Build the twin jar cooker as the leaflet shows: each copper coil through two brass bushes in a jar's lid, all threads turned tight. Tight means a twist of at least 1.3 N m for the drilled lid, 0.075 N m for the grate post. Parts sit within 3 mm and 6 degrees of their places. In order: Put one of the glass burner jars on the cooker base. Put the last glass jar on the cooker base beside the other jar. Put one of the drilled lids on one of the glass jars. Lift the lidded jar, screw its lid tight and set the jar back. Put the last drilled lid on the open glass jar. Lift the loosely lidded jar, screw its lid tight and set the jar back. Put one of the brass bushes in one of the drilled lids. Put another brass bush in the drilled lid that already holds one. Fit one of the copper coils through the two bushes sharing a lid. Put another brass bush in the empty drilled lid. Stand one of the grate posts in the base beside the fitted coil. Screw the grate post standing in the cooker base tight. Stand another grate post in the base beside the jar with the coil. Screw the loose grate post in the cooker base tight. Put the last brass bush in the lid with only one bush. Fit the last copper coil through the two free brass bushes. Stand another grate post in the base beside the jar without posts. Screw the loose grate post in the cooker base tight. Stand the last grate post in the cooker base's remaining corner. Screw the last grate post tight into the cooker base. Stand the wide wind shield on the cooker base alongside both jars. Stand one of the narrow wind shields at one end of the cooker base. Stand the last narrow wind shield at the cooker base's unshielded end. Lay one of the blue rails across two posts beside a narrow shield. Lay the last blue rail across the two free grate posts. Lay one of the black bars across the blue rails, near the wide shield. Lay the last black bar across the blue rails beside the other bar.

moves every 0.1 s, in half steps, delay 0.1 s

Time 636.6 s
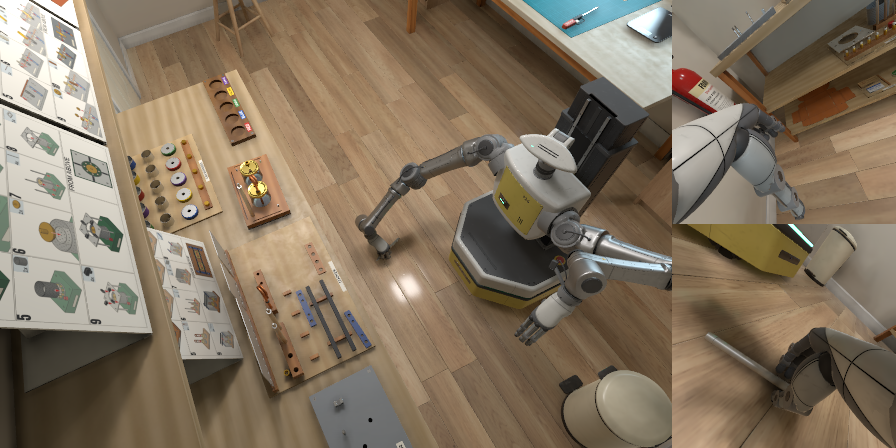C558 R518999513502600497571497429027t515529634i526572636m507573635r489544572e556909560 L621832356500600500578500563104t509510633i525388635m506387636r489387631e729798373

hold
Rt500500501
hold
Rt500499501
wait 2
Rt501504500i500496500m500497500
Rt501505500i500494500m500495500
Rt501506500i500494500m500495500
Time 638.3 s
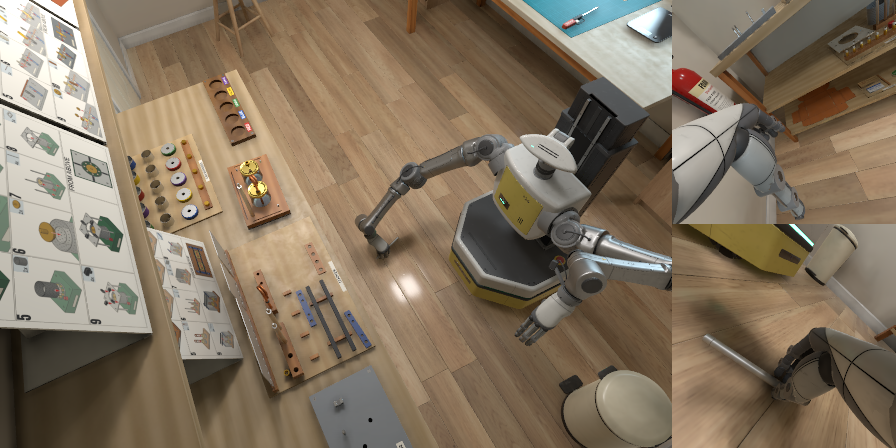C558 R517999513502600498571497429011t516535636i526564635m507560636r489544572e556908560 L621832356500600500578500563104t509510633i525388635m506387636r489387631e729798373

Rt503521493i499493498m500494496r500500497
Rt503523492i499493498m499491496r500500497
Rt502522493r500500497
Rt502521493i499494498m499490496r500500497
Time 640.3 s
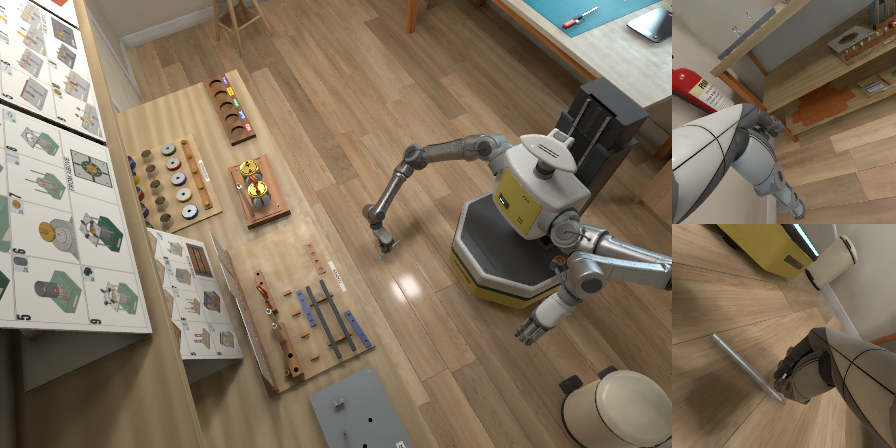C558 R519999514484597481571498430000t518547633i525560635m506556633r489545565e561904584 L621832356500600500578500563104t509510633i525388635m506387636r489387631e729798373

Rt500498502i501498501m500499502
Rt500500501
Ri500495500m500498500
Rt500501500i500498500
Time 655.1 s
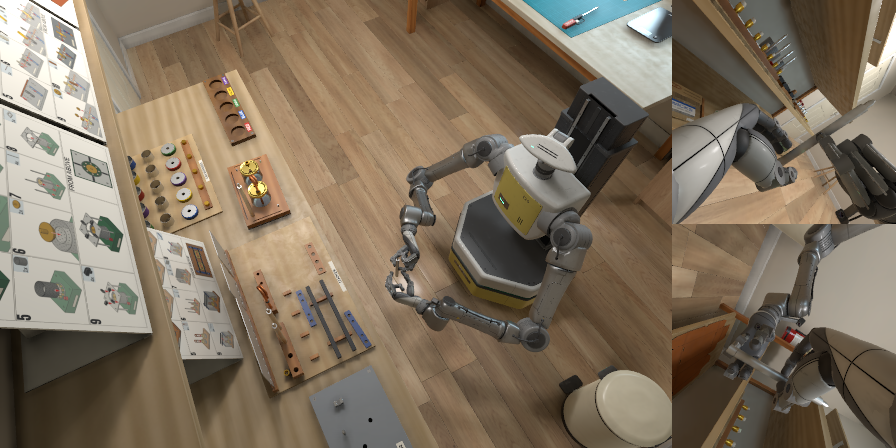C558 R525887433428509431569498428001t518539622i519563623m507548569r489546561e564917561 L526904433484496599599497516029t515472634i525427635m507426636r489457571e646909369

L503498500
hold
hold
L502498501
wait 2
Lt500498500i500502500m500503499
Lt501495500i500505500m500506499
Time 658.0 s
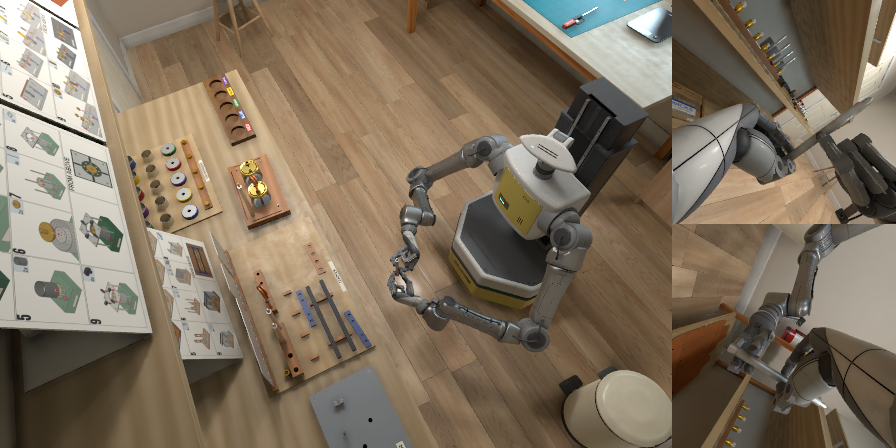C558 R525887433428509431569498428003t517537622i519564623m507548569r489546561e564917561 L527904433484496599599497516008t516462634i526437636m507438635r489455561e646909369

Rt500497500i500503500 Lt501489497
Rt499493500i499507500m500499503r500499503 Lt501489496
Rt498490500i498510500m500499506r500499506
Rt498491500i498508500m500500507r500499506 Lt501489496
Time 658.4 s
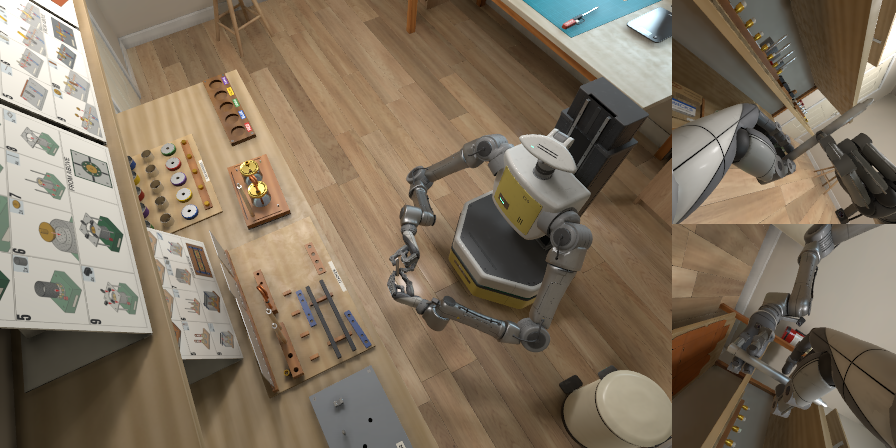C558 R525887433428509431569498428013t516531622i518572623m507547573r489545565e564917561 L527904433484496599599497516008t516462634i526437636m507438635r489453560e646909369

Rm500500506r500499506 Lt501489497
Rm500500504 Lt501489497
Ri500501500m500500503 Lt501489497
Rr500500501 Lt501489497
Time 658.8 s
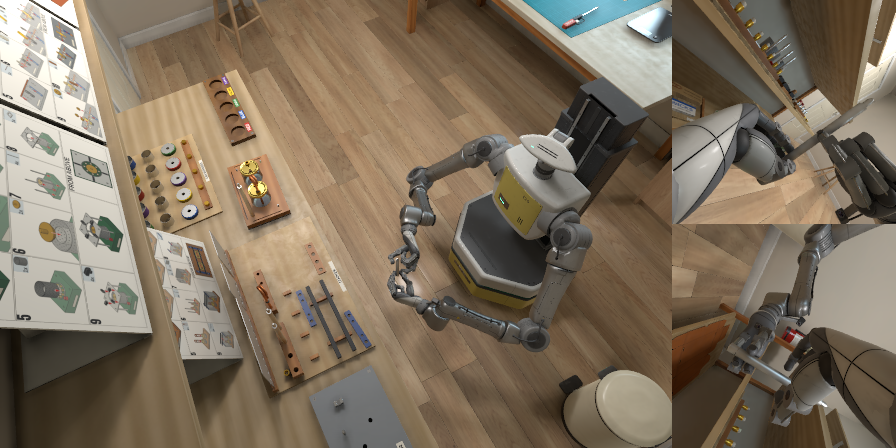C558 R525887433428509431569498428021t515525622i517576623m507547579r489544570e564917561 L527904433484496599599497516008t516462634i526437636m507438635r489453560e646909369

Lt501489497
Lt501489497
Lt501489497
Lt501489496
R502498501 Lt501489496
R511496509 Lt501489497
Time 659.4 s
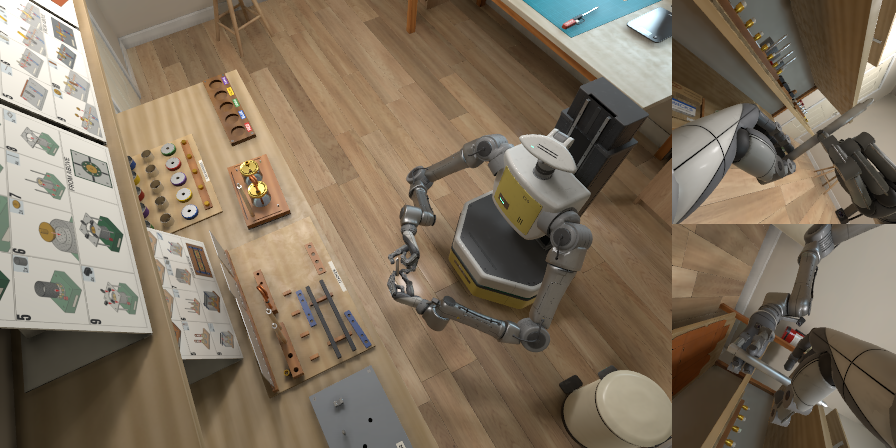C558 R525887433428509431569498428021t515525622i517577623m507547580r489544571e564917561 L527904433484496599599497516008t516462634i526437636m507438635r489453560e646909369

R518496519 Lt501489497
R526494525 Lt501489497
R526494525 Lt501489497
R527496526e518510519 Lt501489497
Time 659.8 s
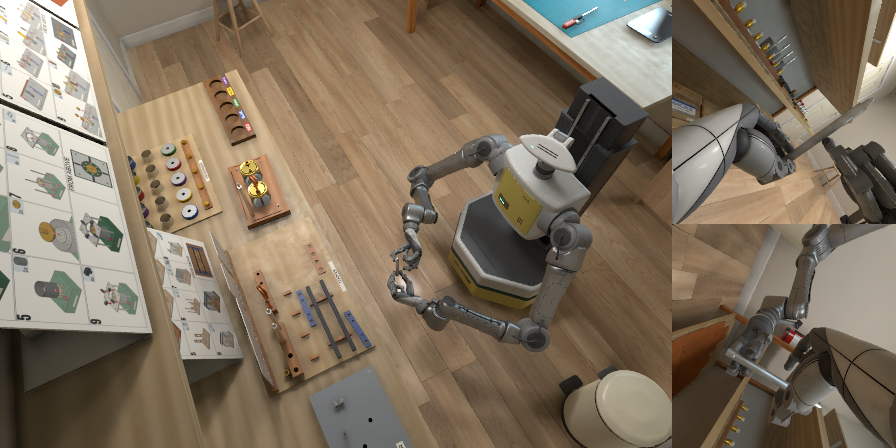C558 R529887437428509431569498428021t515525622i517577623m507547580r489544571e567919565 L527904433484496599599497516008t516462634i526437636m507438635r489453560e646909369

R526496525e518510519 Lt501489497
R526494522e517508517 Lt501489496
R521494518e511506515 Lt501489496
R512496511e508504509 Lt501489497
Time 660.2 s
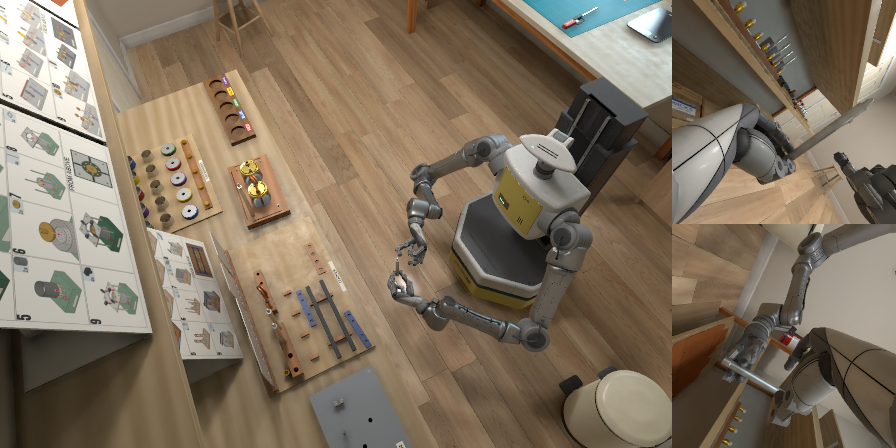C558 R534886442428509431569499428021t515525622i517577623m507547580r489544571e570921568 L527904433484496599599497516008t516462634i526437636m507438635r489453560e646909369

Re503502505 Lt501489497
R502498501 Lt501489497
Lt501489497
Lt501489497
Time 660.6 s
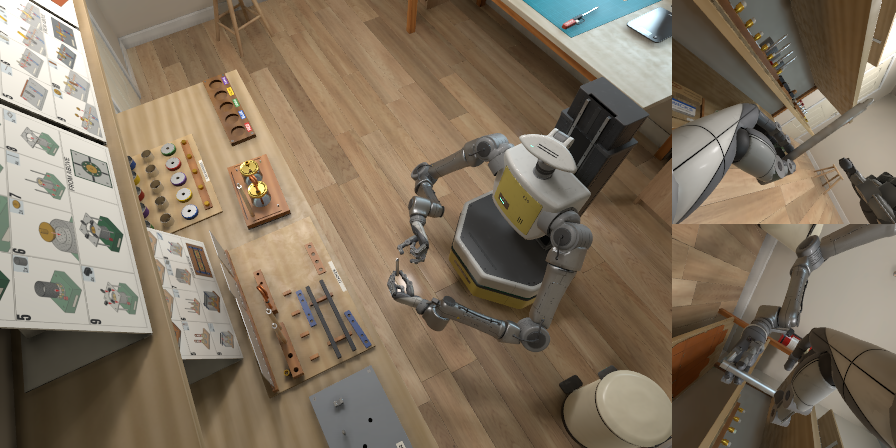C558 R535886443428509431569498428021t515525622i517577623m507547580r489544571e571921569 L527904433484496599599497516008t516462634i526437636m507438635r489453560e646909369

Lt501489497
R500486500504502495500 Lt501489496
R500466500512506484500 L502496501497500503500t501489496
R501448498520508475500 L502496501495500503500t501489497
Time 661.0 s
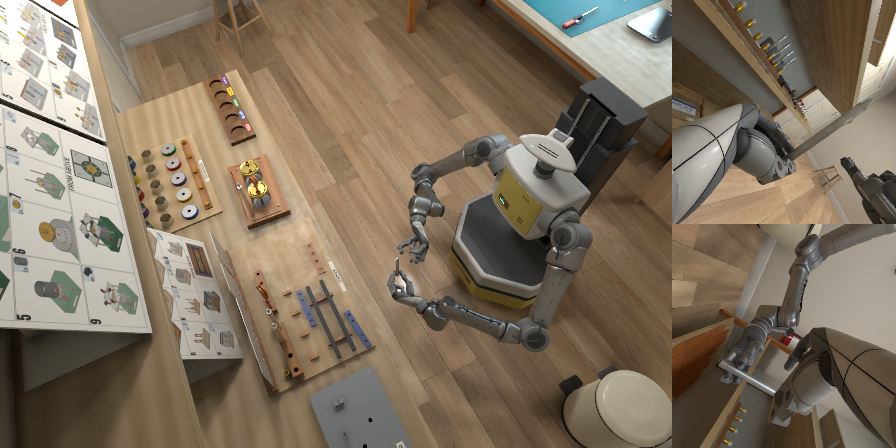C558 R535885443428512432568498427021t515525622i517577623m507547580r489544571e570920568 L527904433484496599599497516008t516462634i526437636m507438635r489453560e646909369

R501440498523510470500e432450444 L502498501493500505500t501489497
R500438500525512469500 L500498500493500505500t501489497
R501438498525512469500 L500498500493500505500t501489497
R500438497525512469500 L500496500495500503500t501489497
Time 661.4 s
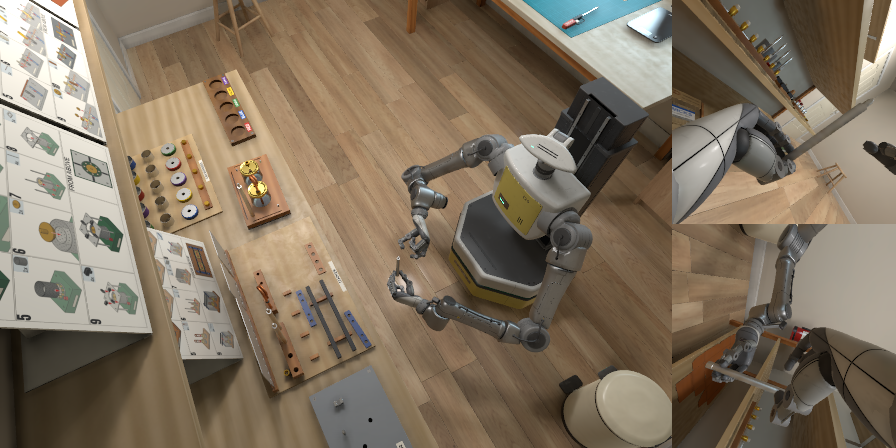C558 R535873443429541443561497421021t515525622i517577623m507547580r489544571e554907555 L527904433484501599599502516008t516462634i526437636m507438635r489453560e646908369

R497440497525512469500 L502496501t501489497
R497440497525512469500 Lt501489496
R497440497525512469500 Lt501489496
R497444497523512467500e460414449 Lt501489496
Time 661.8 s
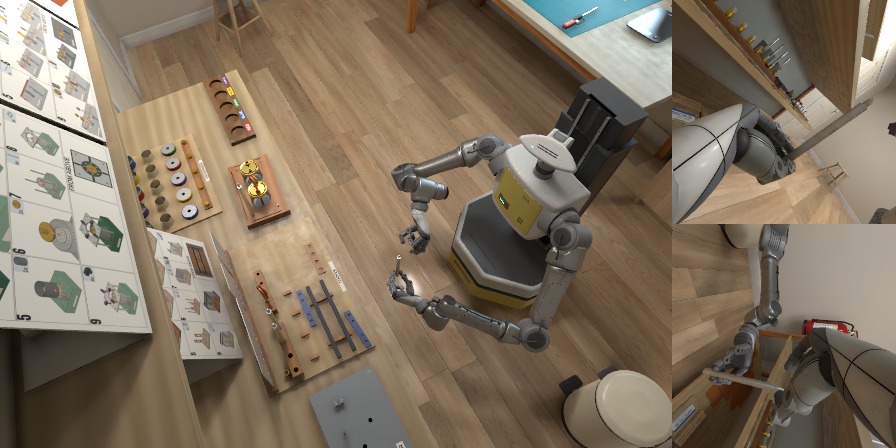C558 R534862443436565458553498416021t515525622i517577623m507547580r489544571e541887545 L527904433484502599599502516008t516462634i526437636m507438635r489453560e646908369

R494454495522512469500 Lt501489497
R491468492520512467500 Lt501489497
R488480487517512465500 Lt501489497
R483492486515514465500 Lt501489497
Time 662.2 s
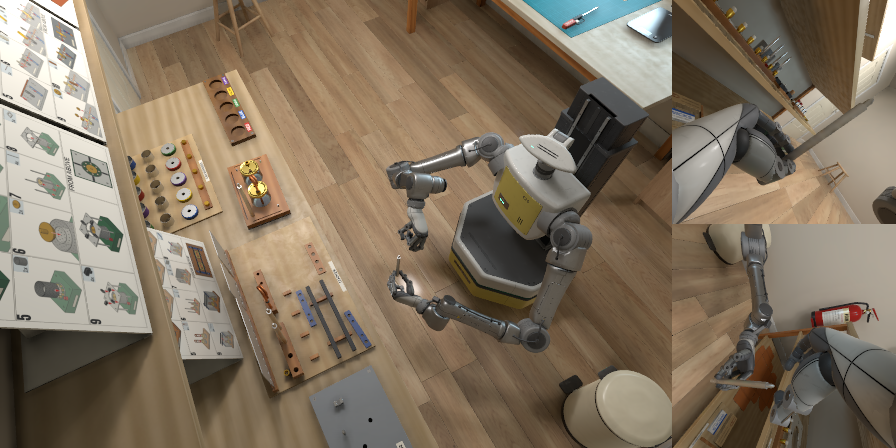C558 R533856442448581472547499412021t515525622i517577623m507547580r489544571e537876538 L527904433484502599599502516008t516462634i526437636m507438635r489453560e646908368

R482498484515514465500 Lt501489497
R480500483515514465500 Lt501489497
R480502483513514466500 Lt501489497
R480504483513514466500 Lt501489496
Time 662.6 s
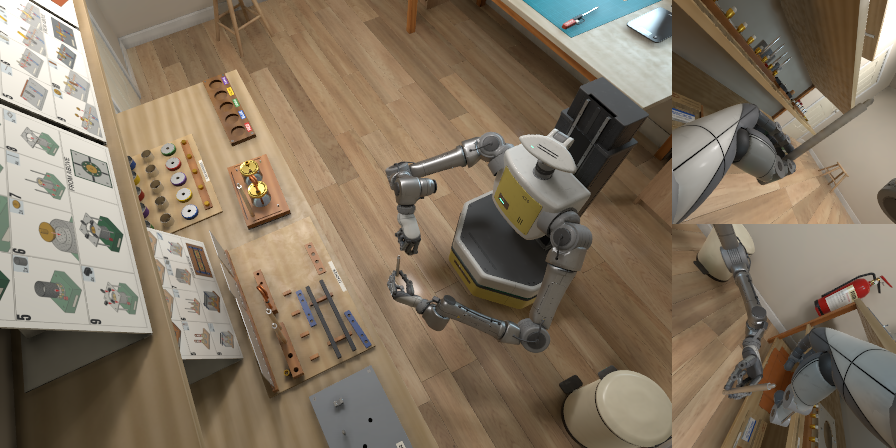C558 R530857439472595487536498407021t515525622i517577623m507547580r489544571e536868530 L527904433484502599599502516008t516462634i526437636m507438635r489453560e646908368

R479502484513514466500 Lt501489496
R482502484513512466500 Lt501489497
R483502486512512468500 Lt501489497
R488502489507510477500 Lt501489497
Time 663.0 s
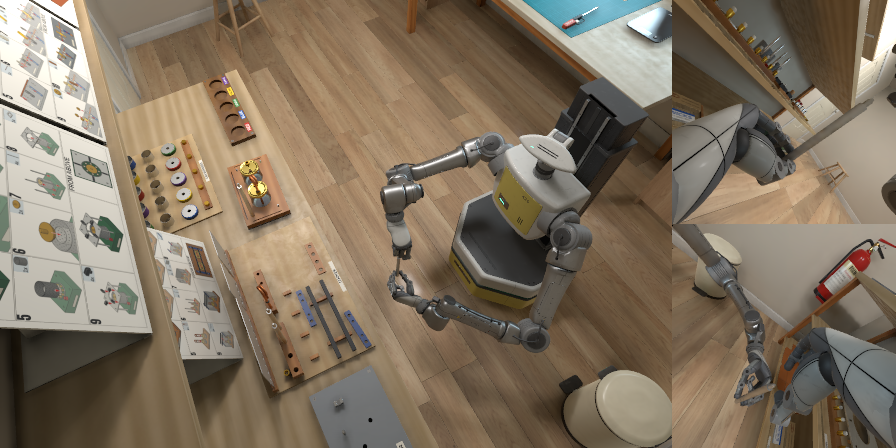C558 R527858436492600498528500404021t515525622i517577623m507547580r489544571e536865525 L527904433484502599599502516008t516462634i526437636m507438635r489453560e646908368

R494500495504506490500 Lt501489497
Lt501489497
Lt501489496
Lt501489496
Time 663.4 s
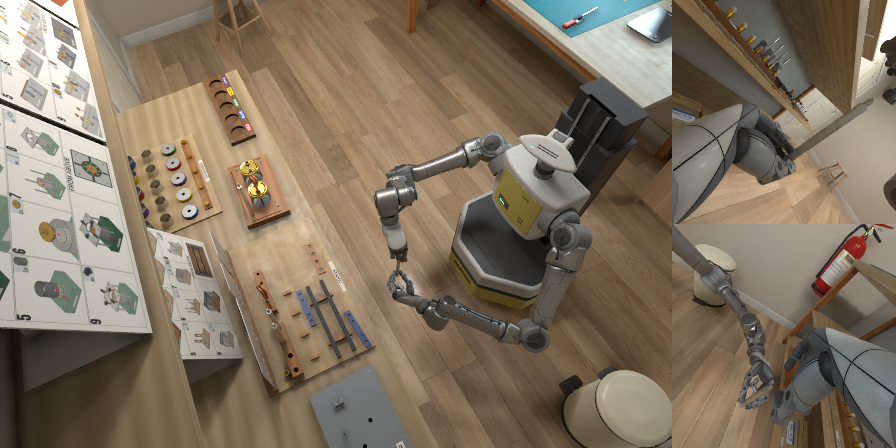C558 R526859435500600500525500403021t515525622i517577623m507547580r489544571e536863522 L527904433484502599599502516008t516462634i526437636m507438635r489453560e646908368

R500498503t500499501i500501502m500500501 Lt501489496
Rt498494506i500509508m499501512 Lt501489497
Rt496482512i502522512m498513536 Lt501489497
Rt494471510i506529509m499545550 Lt501489497
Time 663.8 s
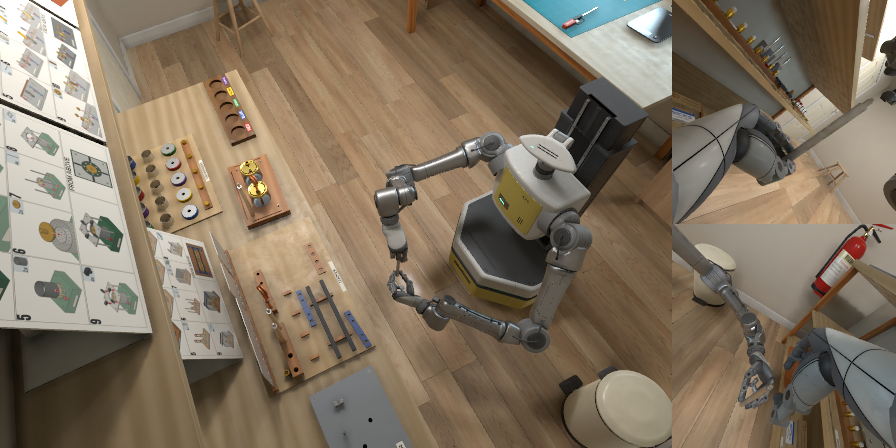C558 R526859435500600500525500403036t513517630i517589633m506549598r489544571e536863523 L527904433484502599599502516008t516462634i526437636m507438635r489453560e646908368

Rt496474504i506523502m501560538 Lt501489497
Ri506510499m502543515 Lt501489497
Rt499493498i503503499m501524501 Lt501489497
Lt501489496
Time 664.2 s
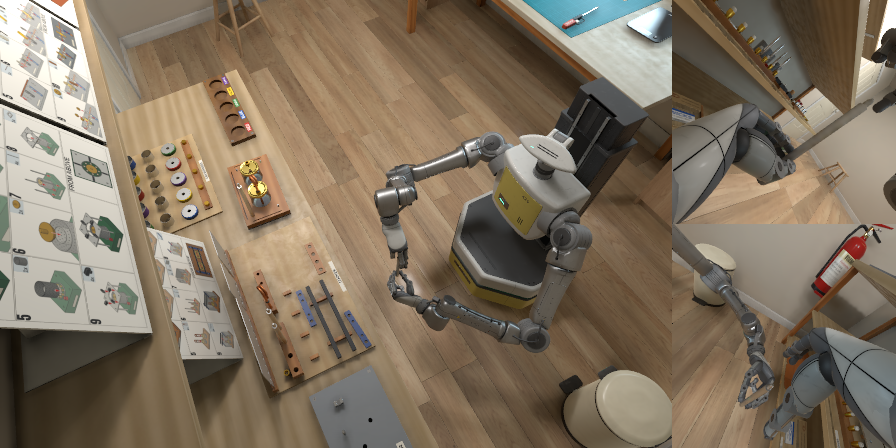C558 R526859435500600500525500403101t509491633i525611635m507608635r489544571e536863523 L527904433484502599599502516008t516462634i526437636m507438635r489453560e646908368

Rm500505500 Lt501489496
R502502501t501505501i501499500m500493500 Lt501489497
R502510501t501509501i501496500m500489500 Lt501489497
R502516501t502511500i501494499m500488500 Lt501489497
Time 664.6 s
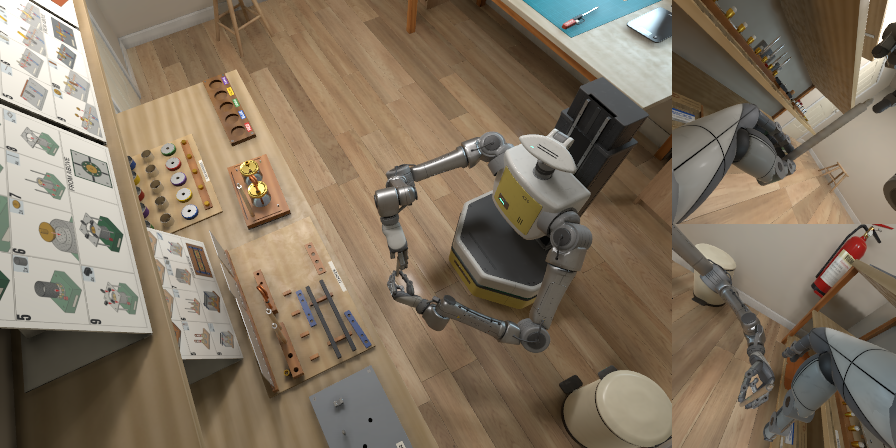C558 R526860435500600500525500403094t510495634i525605637m507605635r489544571e536864523 L527904433484502599599502516008t516462634i526437636m507438635r489453560e646908368

R502516501t502511500i500496498m500490500 Lt501489497
R502512501t502510500i500497498m500490500 Lt501489497
Rt502510500i500496499m500489500 Lt501489496
Rt502510500i500493500m500489500 Lt501489496
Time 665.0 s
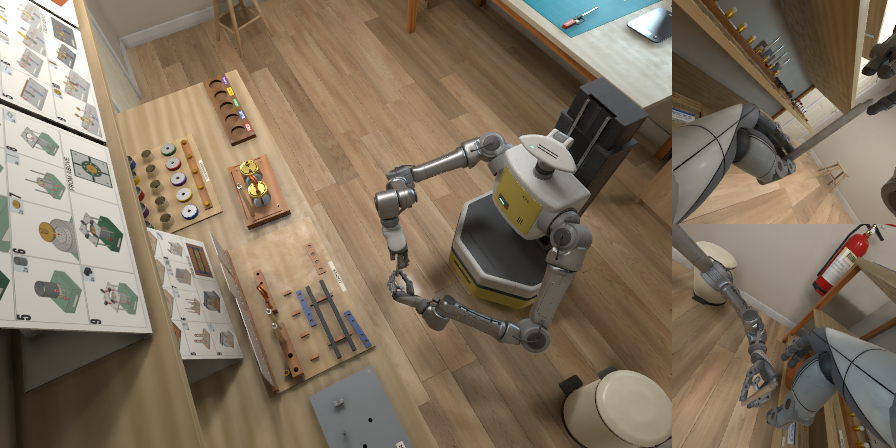C558 R526862435500600500525500403070t512509634i526599635m507591635r489544571e536866523 L527904433484502599599502516008t516462634i526437636m507438635r489453560e646908368

Rt502510500i500490500m500489500 Lt501489496
Rt502511500i500489500m500490500 Lt501489497
Rt502509500i500489500m500495500 Lt501489497
Rt501508500i500490500m500495500 Lt501489497
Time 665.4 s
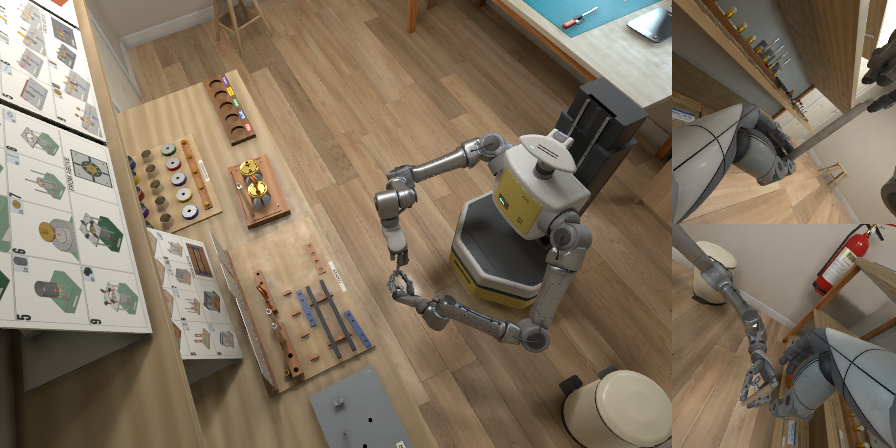C558 R526862435500600500525500403047t514520634i525587635m506579635r489544571e536866523 L527904433484502599599502516008t516462634i526437636m507438635r489453560e646908368

Rt500501500i500490500m500496500 Lt501489497
Rt500502500i500495500 Lt501489497
Rt500502500i500495500 Lt501489497
Rt500503500i500499500m500498500 Lt501489496
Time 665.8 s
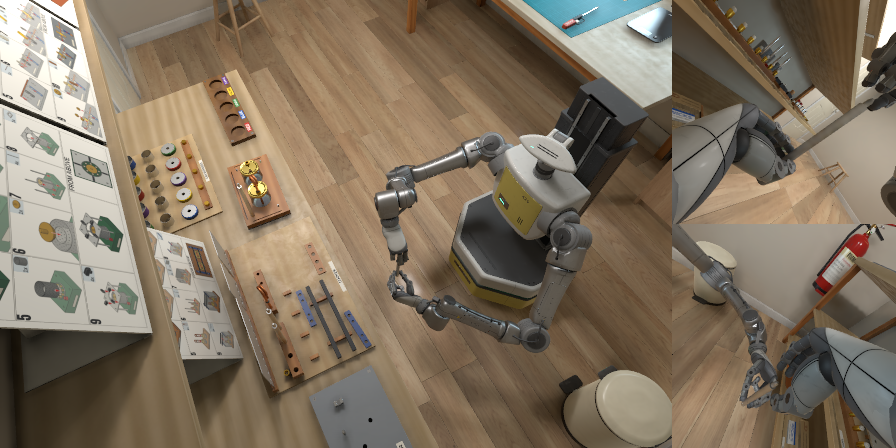C558 R526862435500600500525500403035t514525634i525577635m506575635r489544571e536866523 L527904433484502599599502516008t516462634i526437636m507438635r489453560e646908368

Rt500499500i500499500m501500500 Lt501489496
Rt499500500i500499500 Lt501489496m499505497
Rm500501500 Lt501489497
Rt500501500 Lt501489497
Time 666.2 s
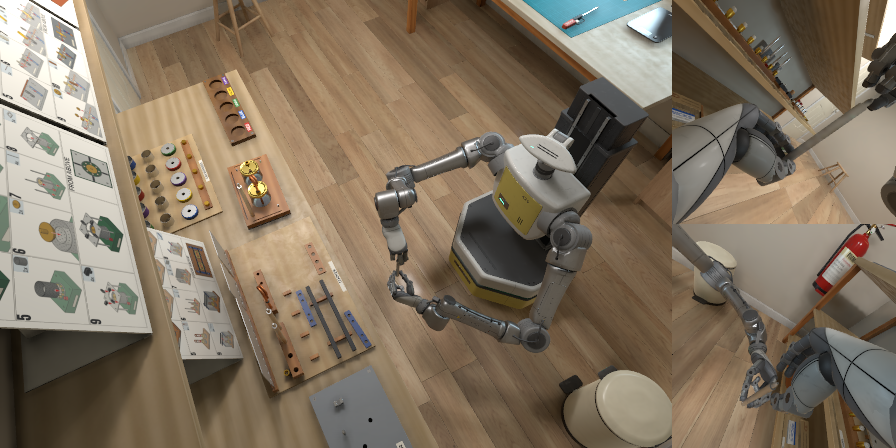C558 R526862435500600500525500403033t514526634i525575635m507575635r489544571e536866523 L527904433484502599599502516008t516462634i526437636m506438634r489453560e646908368

Lt501489497
Lt501489497
Lt501489497
Lt501489497
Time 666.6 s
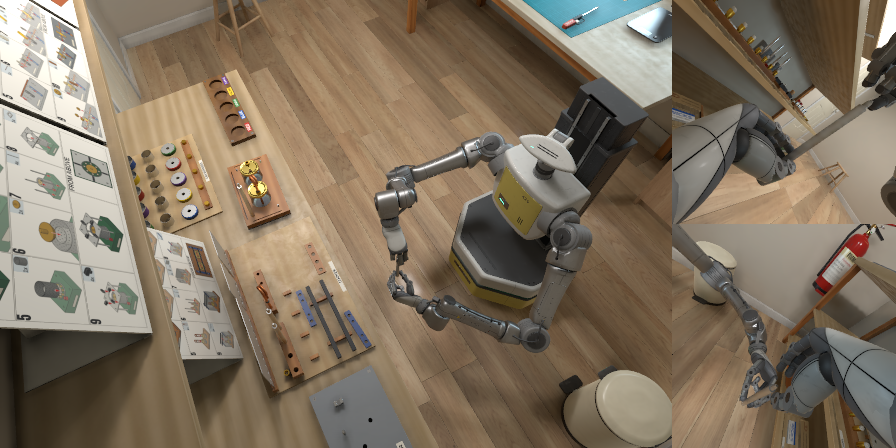C558 R526862435500600500525500403032t515526634i525574635m507575635r489544571e536866523 L527904433484502599599502516008t516462634i526438636m506438634r489453560e646908368

Lt500489496m500504498
Lt500489496
Lt500489497
Lt500489497
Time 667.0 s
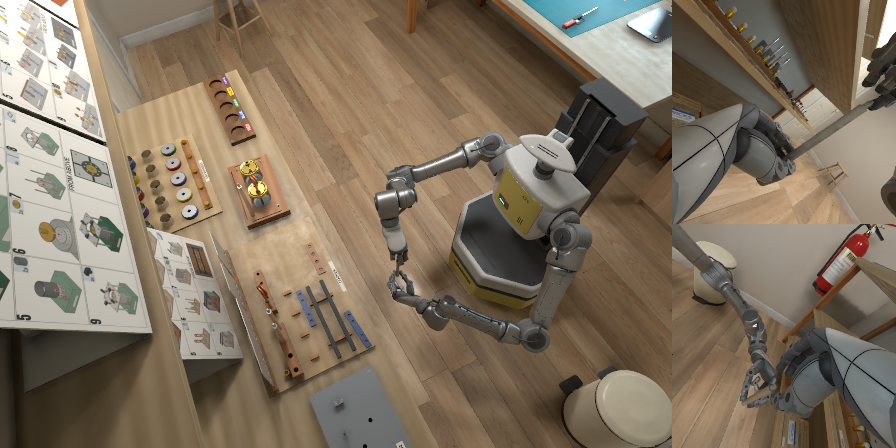C558 R526862435500600500525500403032t515526634i525574635m507575635r489544571e536866523 L527904433484502599599502516008t516462634i526438636m507438634r489453560e646908368

Lt500489497
Lt500489497
R500504503498500499500t500503500i500497500m500497500 Lt500489497
R502514507496500499500t501504500i500495500m500495500 Lt500489497
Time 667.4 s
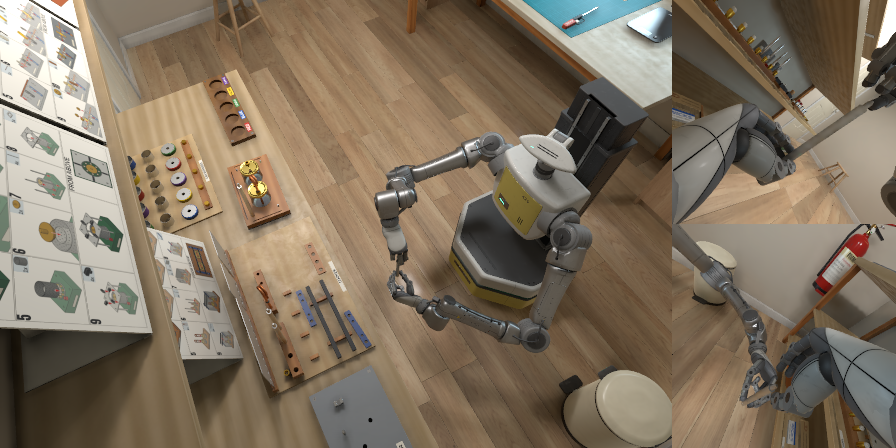C558 R526862435500600500525500403032t515526634i525574635m507575635r489544571e536866523 L527904433484502599599502516008t516462634i526438636m507438634r489453560e646908368

R501524508t501504500 Lt500489497
R502530507497500500500t500502500i500499500m500499500e508534507 Lt500489497m500504499
R503530503t500506499i500497499m500498499r500500498 Lt500489497
R502530501t500501500i500499500m500499500r500500501 Lt500489496
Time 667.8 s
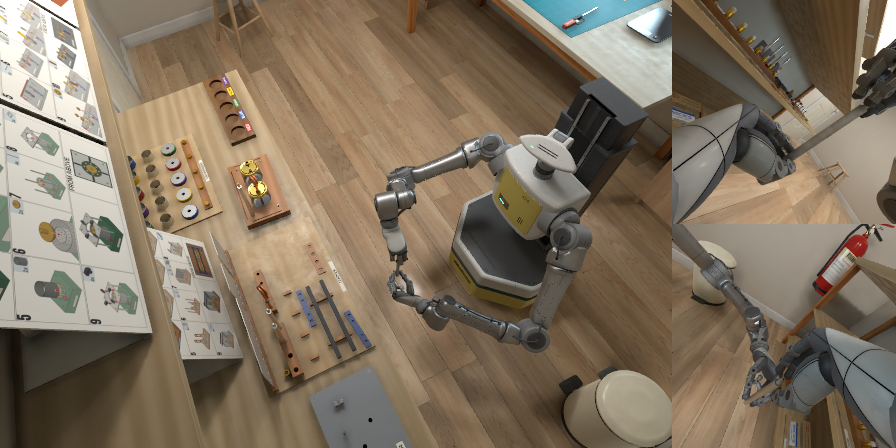C558 R526869436500600498525498403022t515532634i525569635m507570635r489544570e537872526 L527904433484502599599502516008t516462634i526438636m507438635r489453560e646908368

R500522500t500501500i500498500m500498500r500500501 Lt500489496m500505498
R502512501t500498501i500501501m500500501 Lt500489496
Ri500501500 Lt500489497
Rm500501500 Lt500489497
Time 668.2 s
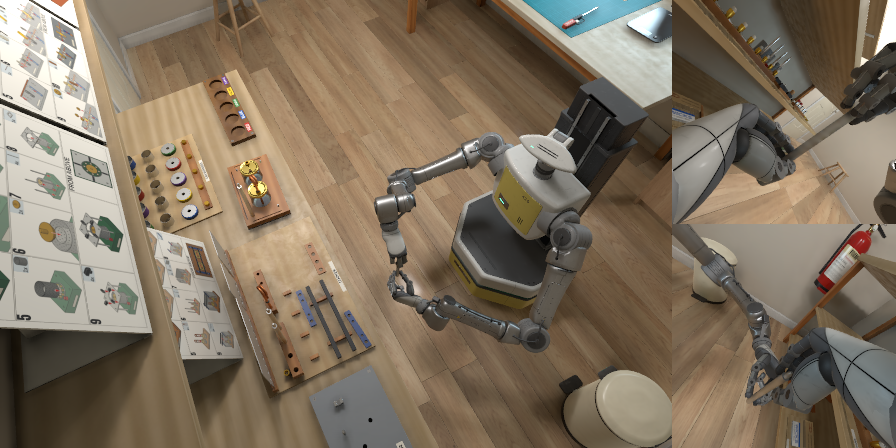C558 R526872436500600498525498403022t515531634i525569636m507569636r489544571e538874526 L527904433484502599599502516008t516462634i526438636m507438635r489453560e646908368

Lt500489497
Lt500489497
Lt500489497
R500498500 Lt500489496
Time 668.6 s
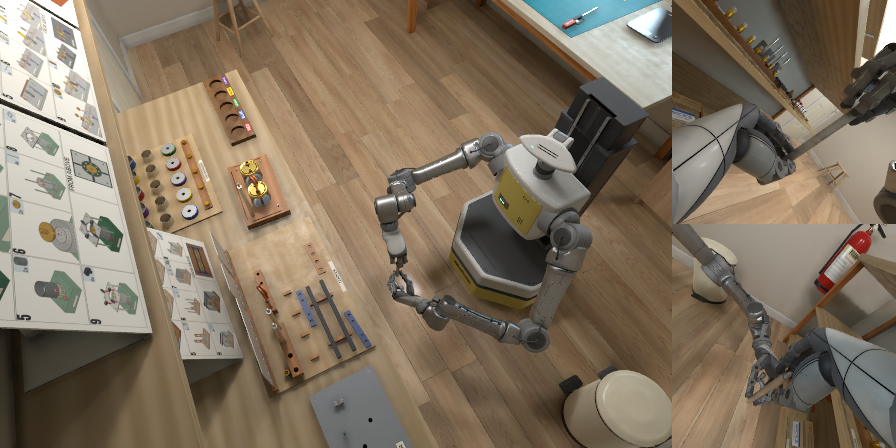C558 R526872436500600498525498403022t515531634i526569635m507570635r489544571e538874526 L527904433484502599599502516008t516462634i526438636m507438635r489453560e646908368

R501498498 Lt500489496
Lt500489496
Lt500489497
Lt500489497
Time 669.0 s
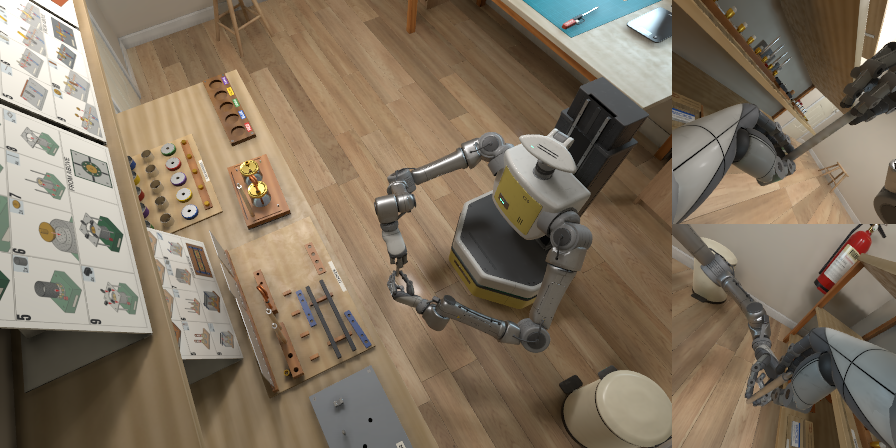C558 R526872436500600498525498403022t515531634i526569635m507570635r489544571e538874526 L527904433484502599599502516008t516462634i526438636m507438635r489453560e646908368

Lt500489497
Lt500489497
Rt501504500i500497500m500497500 Lt500489497
Rt501506500i500496500m500495500 Lt500489497
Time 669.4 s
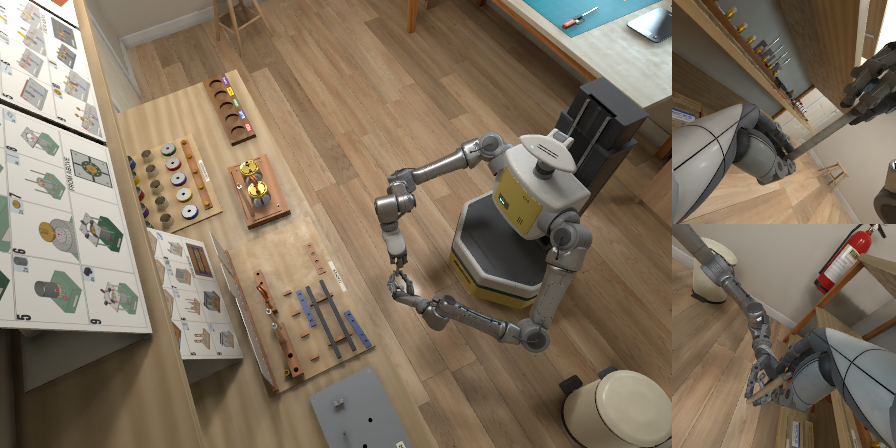C558 R526872436500600498525498403021t515532635i526569635m507569635r489544571e538874526 L527904433484502599599502516008t516462634i526438636m507438635r489453560e646908368

Rt501506500i500495500m500495500 Lt500489496
Rt501505500i500495500m500495500 Lt500489496
Rt501505500i500495500m500495500 Lt500489497
Rt501505500i500495500m500495500 Lt500489497
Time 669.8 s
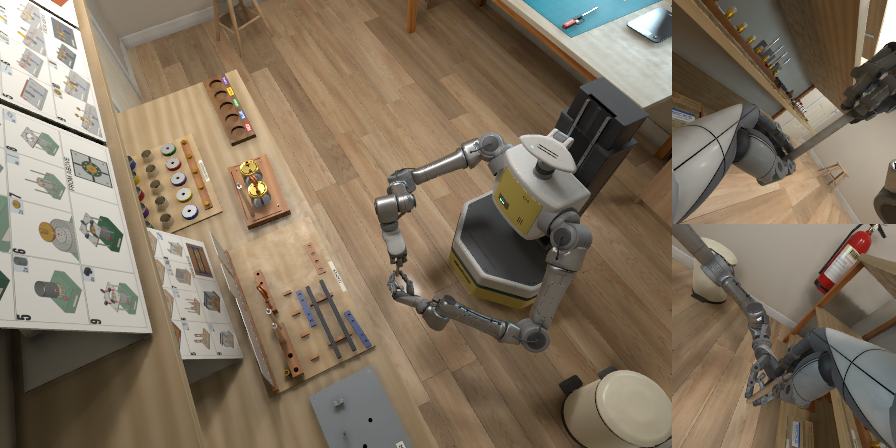C558 R526872436500600498525498403008t517539635i526563636m507562635r489544571e538874526 L527904433484502599599502516008t516462634i526438636m507438635r489453560e646908368

Rt500500499i500500499m500495500 Lt500489497
Rt500502499i500498499m500499499 Lt500489496
Rt501510497i499495499m500498498r500500499 Lt500489496
Rt502515495i499493498m500496497r500500497 Lt500489497
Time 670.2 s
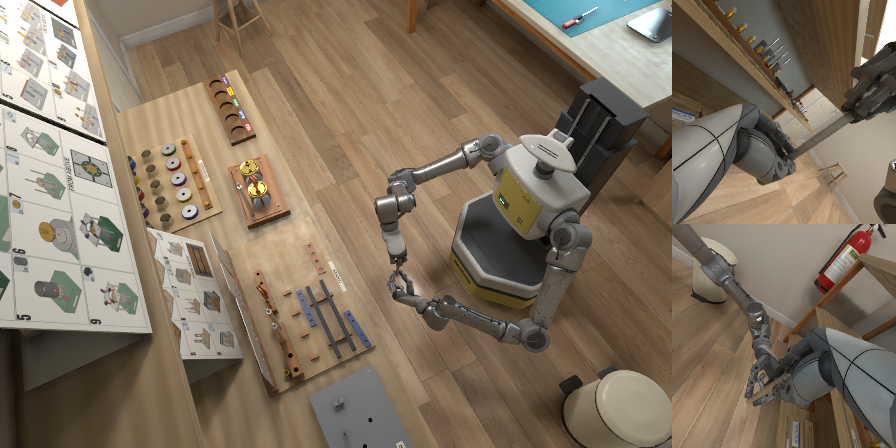C558 R526872436500600498525498403006t517539634i526562635m507560635r489544571e538874526 L527904433484502599599502516008t516462634i526438636m507438635r489453560e646908368

Rt501514496i498493498 Lt500489497
Rt501512496m499495498r500500497 Lt500489497
Rt501512496r500500497 Lt500489497
Rt501512496i498492497r500500497 Lt500489497
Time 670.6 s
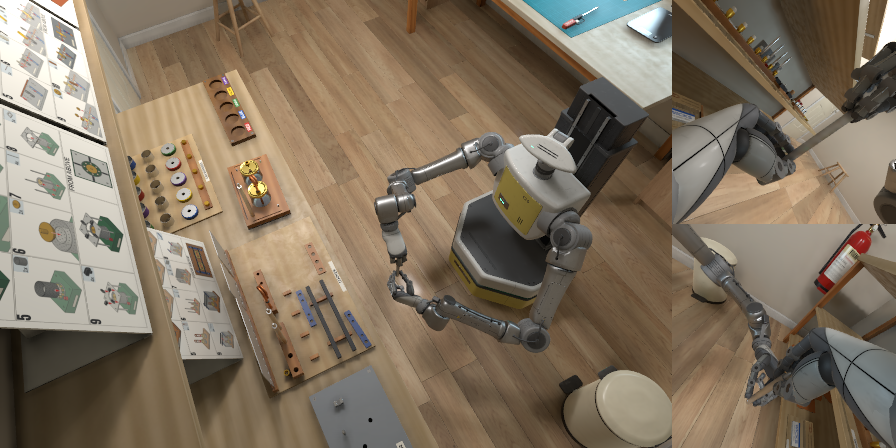C558 R526872436500600498525498403003t517541634i526562636m506559634r489544567e538874526 L527904433484502599599502516008t516462634i526438636m507438635r489453560e646908368

Rt501513496i498491497r500500497 Lt500489497
Rt501513496r500501497 Lt500494498i499503499m500502499
Rt501514496r500501497 Lt500500499i500501500m500501500
Rt501514495r500501497 Lt500501500i500499500m500499500
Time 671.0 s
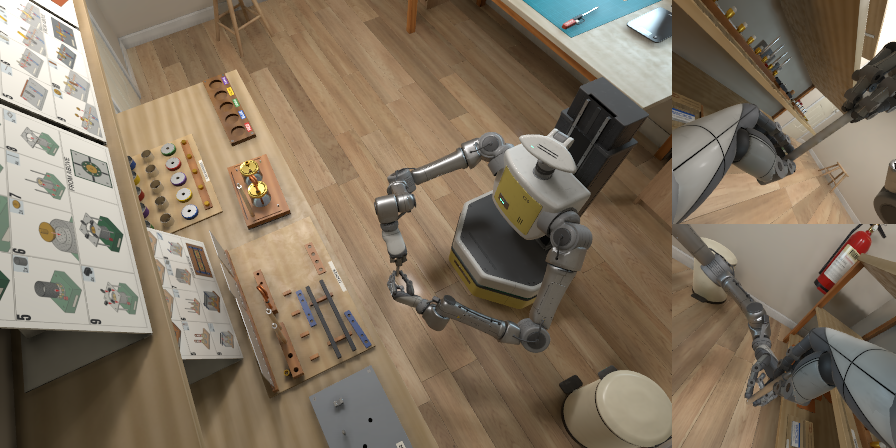C558 R526872436500600498525498403003t517542634i526562636m506559634r489544564e538874526 L527904433484502599599502516009t516463634i526437636m507438635r489453560e646908368

Rt501514495i498490496
Rt501514495r500501498 Lt500501500i500499500m500498500
Rt500514495i498489496m500496498 Li500498500
Rt500514495r500501499 Lt499504500i500495500m500495500
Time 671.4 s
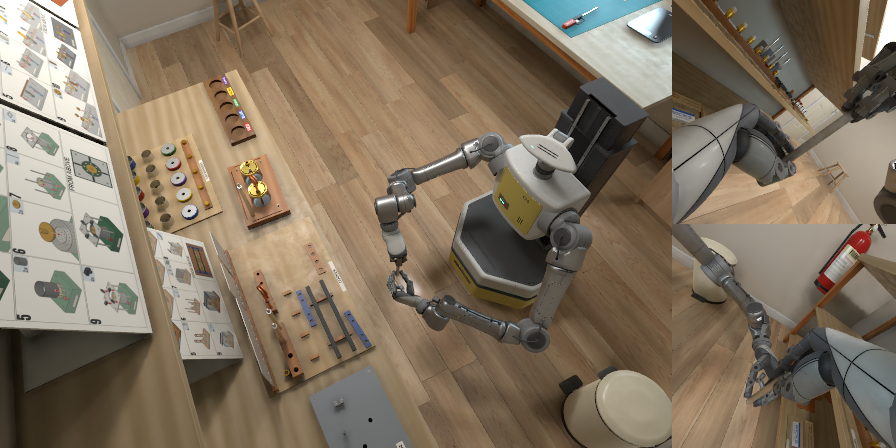C558 R526872436500600498525498403002t517542634i526562636m506559634r489546561e538874526 L527904433484502599599502516012t516465634i526436636m507436635r489453560e646908368

Rt500515494 Lt499507500i500492500m500492500r500502505
Rt500515494 Lt498509500i500490500m500490500r500503507
Rt500515494 Li500492500m500492500r500503507
Rt500515494i497488495 Lr500501505
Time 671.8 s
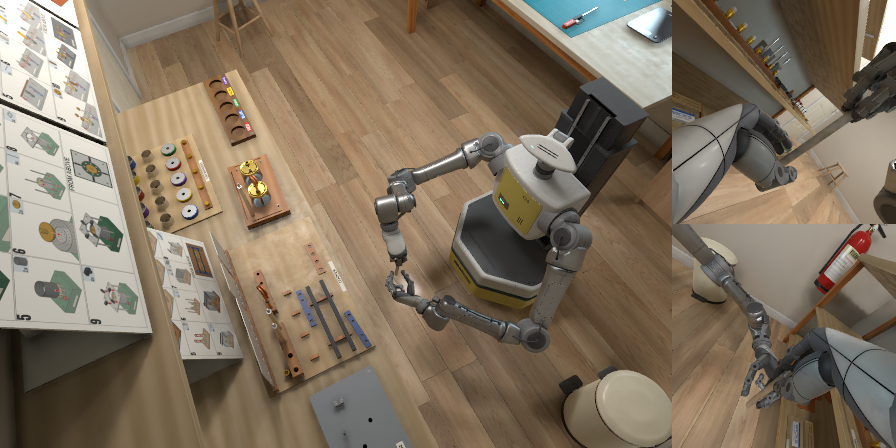C558 R526872436500600498525498403002t517543634i527562636m506558634r489546560e538874526 L527904433484502599599502516030t515473634i526426636m507426635r489456566e646908368

Rt500515494 Lr500500504
Rt500515494
Rt500515495
Rt500515495
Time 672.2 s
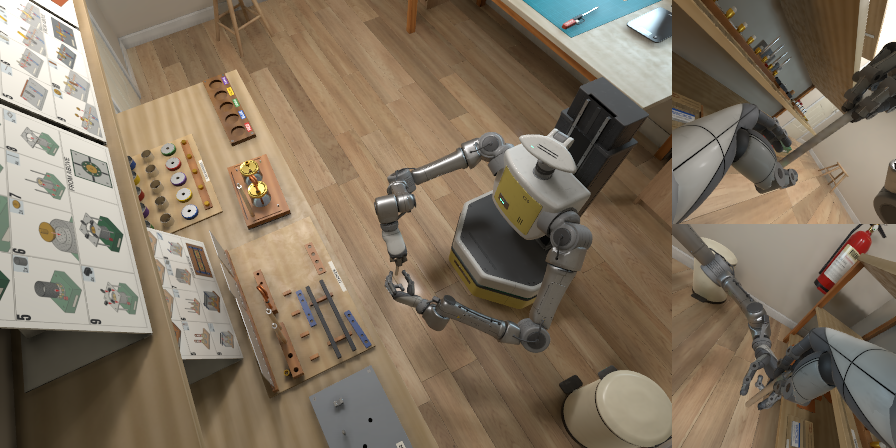C558 R526872436500600498525498403001t517543634i527562636m506558634r489546560e538874526 L527904433484502599599502516035t514475634i526423636m507423635r489457571e646908368

Rt500515495
Rt500515495
Rt500515494
Rt500515494
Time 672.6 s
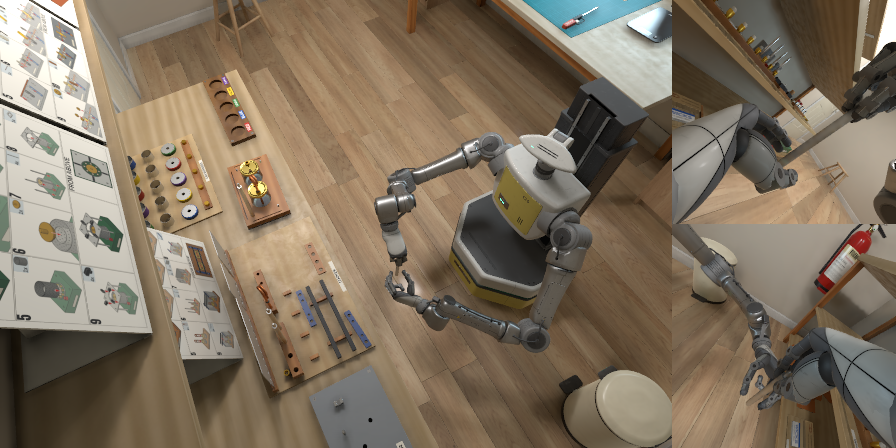C558 R526872436500600498525498403001t517542634i527562636m506558634r489546560e538874526 L527904433484502599599502516035t514475634i526423636m507423635r489457571e646908368

Rt500515494
Rt499515495 L504498490
Rt499515495i497487496 L507500471
Rt499515494 L509500453
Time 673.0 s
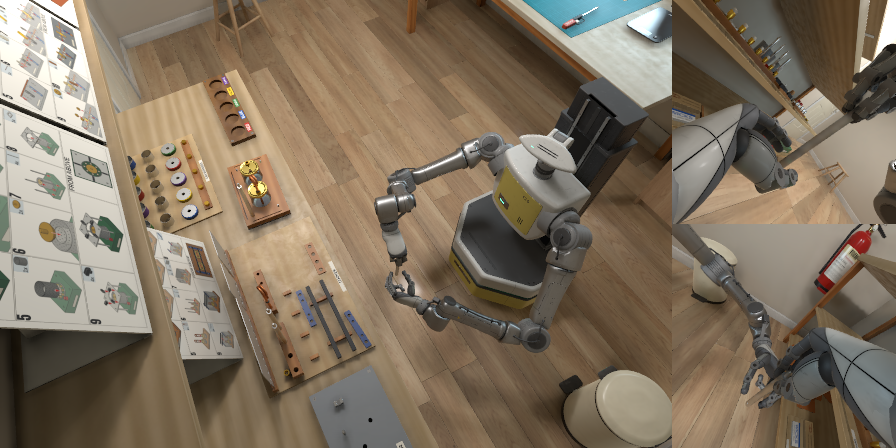C558 R526872436500600498525498403001t517542634i527562636m506558634r489546560e538874526 L527904430484502599599502516035t514475634i526423636m507423635r489457571e647908368

Rt499515494i497487495m501497499 L513498442498500499500
Rt499515494 L526484440491498498500
Rt499515494 L544468437482494493500e548436433
Rt499515494 L560452443474492488500e560392409
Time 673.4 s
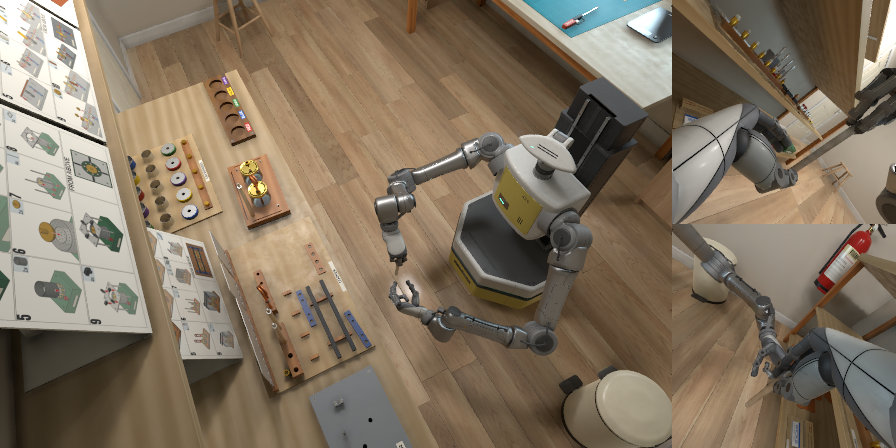C558 R526872436500600498525498403001t517542634i527561636m507558634r489546560e538874526 L532901418482508598598501518035t514475634i526423636m507423635r489457571e654903361

Rt499515494 L569442454468492485500e566356403
Rt499515494 L573436462465490485500e564342418
R500498500t499515494 L574436464463490484500e565356440
Rt499515494 L574434466465490483500
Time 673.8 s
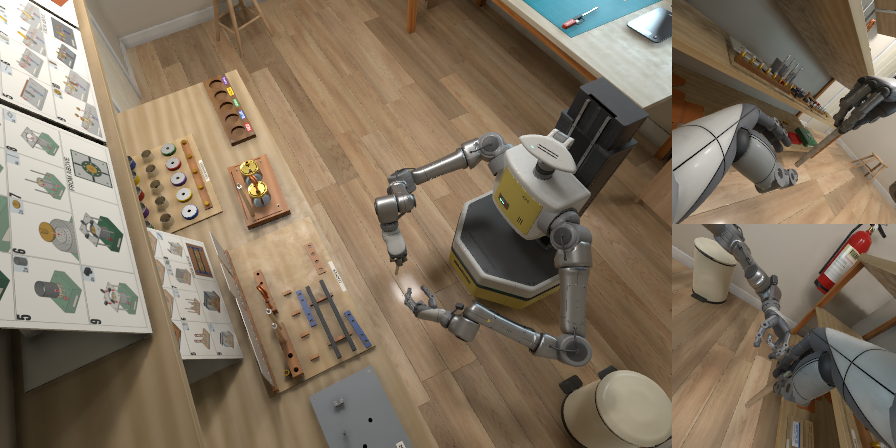C558 R526872436500600498525498403002t517542634i527561636m507558634r489546560e538874526 L545892410477530593597496525035t514475634i526423636m507423635r489457571e664880347

Rt499516494i496488495m500498499 L573436468466490484500
Rt499516494 L572438470466490484500
Rt499515495 L570438468465492483500
Rt499515495 L570436468465492483500
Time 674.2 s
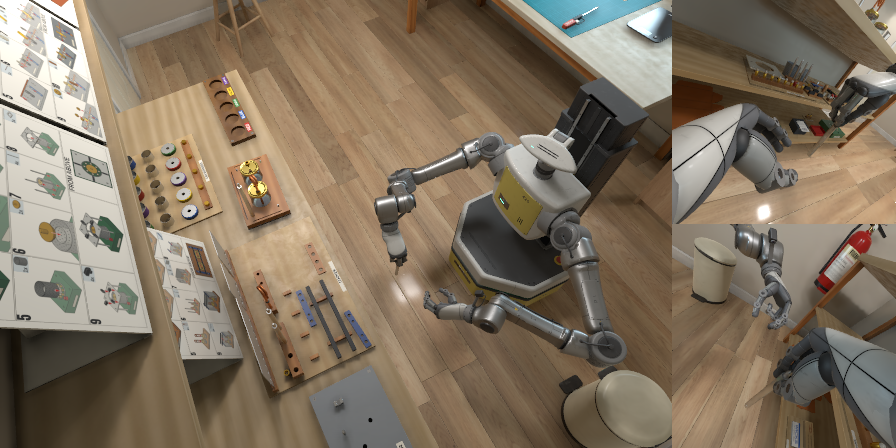C558 R526872435500600498525498403002t517542634i526562636m507558634r489546560e538874526 L561879401475557578593492535035t514475634i526423636m507423635r489457571e682852341

Rt499510497i497490496m500500501 L571438467465492483500
Rt499510496 L571438467465490483500
Rt499510496i498489496 L570438468465490483500
Rt499511497 L570438468465490483500
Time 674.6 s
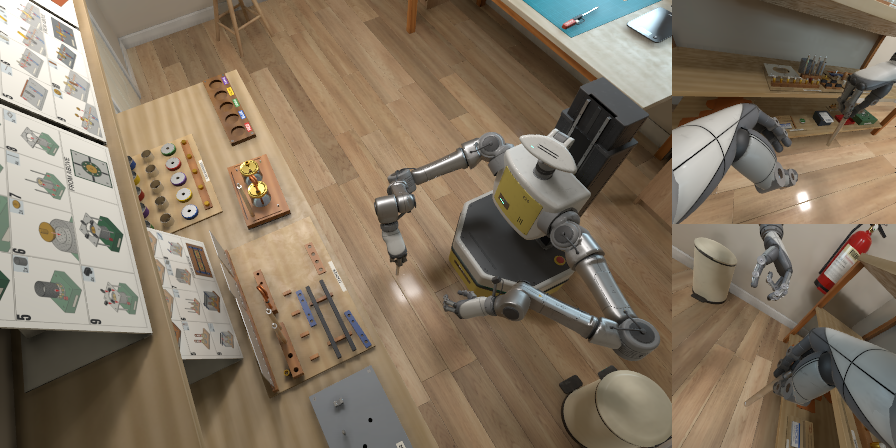C558 R526872435500600498525498403002t517542634i526562636m507558635r489546560e538874526 L576868393478577560589491545035t514475634i526423636m507423635r489457571e695831344

Rt498511497 L570438468463492481500
Rt498511496 L572438470465492480500
Rt498511496m500500499 L572438470465492480500
Rt499511496 L570440468463490481500e528470519
